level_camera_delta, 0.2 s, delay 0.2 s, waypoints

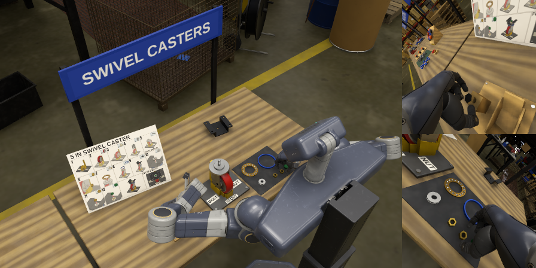R 397 1441 1150, 0 100 0, -78 0 63, 19, tips 15 23 124, 15 71 126, 6 43 74, -10 40 66, -21 39 60. L -146 1387 839, -1 100 0, 99 1 15, 19, tips 17 -23 107, 17 -70 108, 6 -43 74, -10 -40 66, -22 -39 60. Base. Camera 1472, -1 72 70, 100 1 0

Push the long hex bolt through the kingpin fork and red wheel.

R500511500500506500499t500500500i500500499m500500501r500500500l501500500 L500505500500500500500t501500500i500500499m501500499r500500500l500500500 B500500500
